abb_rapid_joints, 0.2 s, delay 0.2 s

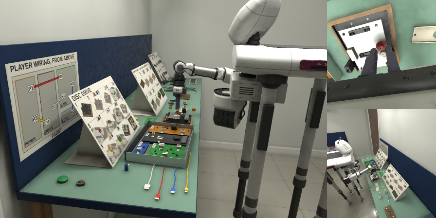R joints 110 103 -71 122 -69 98 13, 504 -271 897, 1 0 -100, 6 -100 0, 19. Torso joints 480. Base. Camera 285 1098 1312, 20 -93 -30, -97 -22 2
MoveAbsJ [109.8,103.3,-70.9,122.2,-68.6,98.1,13.0], vmax, fine, tool0;
g_MoveTo 19.4;
Set_torso [480.5];
Set_base [0.0,0.0,0.0];

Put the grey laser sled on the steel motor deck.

MoveAbsJ [110.7,106.3,-70.9,112.1,-67.6,100.4,16.4], vmax, fine, tool0;
g_MoveTo 38.4;
